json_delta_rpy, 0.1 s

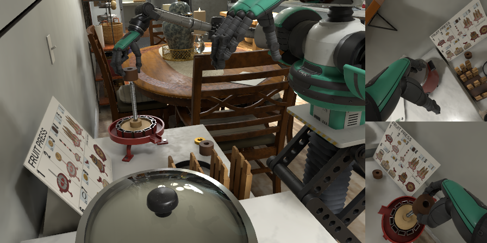R 592 -306 302, -7 16 -98, 93 37 -1, 45, tips 15 17 124, 25 77 125, 6 78 125, -10 43 56, -22 42 51. L 407 252 454, 0 0 -100, -100 0 0, 96, tips 15 12 123, 21 -106 124, 4 -106 125, -13 -107 122, -28 -104 102. Base. Camera 649 781 591, -20 -89 -42, -97 23 -3

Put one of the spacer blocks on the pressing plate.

{"right": {"position": {"x": -1.3, "y": 1.4, "z": -5.9}, "grip": 0.32}}
